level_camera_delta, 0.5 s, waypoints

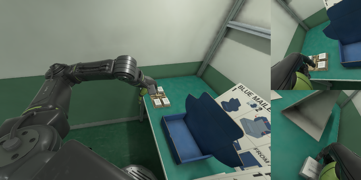R 725 596 -107, 0 100 -1, -18 1 98, 25, tips 15 19 124, 16 74 125, 6 43 71, -10 40 63, -21 39 57. L 59 364 313, 0 100 0, -78 0 -62, 53, tips 15 0 124, 15 -93 125, 6 -43 74, -10 -40 66, -22 -39 59. Base. Camera 626, 0 71 71, 100 0 0

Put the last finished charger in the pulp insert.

R501461519500509499486t501510498i501489498m500500495r500501495l500501496 L500500500500500500501t500501500i500499500m500500499r500499499l500499500 B500500500
